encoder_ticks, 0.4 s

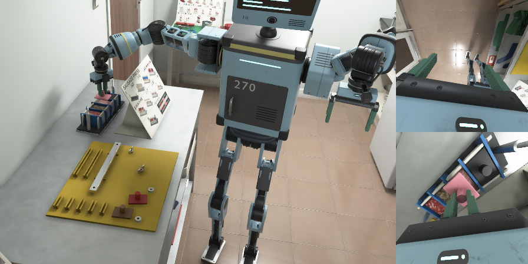R joints 98 120 -111 73 -85 71 65, 33 -789 137, -2 0 -100, -93 37 2, 20. L joints -26 144 38 74 134 -93 19, 479 354 505, 0 0 -100, 0 -100 0, 110. Torso joints 516. Base. Camera 1676 225 1130, -81 -24 -54, -33 94 7
3160,3411,786,2883,1083,2853,2784,20,1748,3691,2479,2888,3567,992,2259,110,516,0,0,2048

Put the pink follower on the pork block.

3170,3414,773,2870,1081,2851,2777,0,1746,3691,2479,2887,3567,993,2259,110,517,0,0,2048
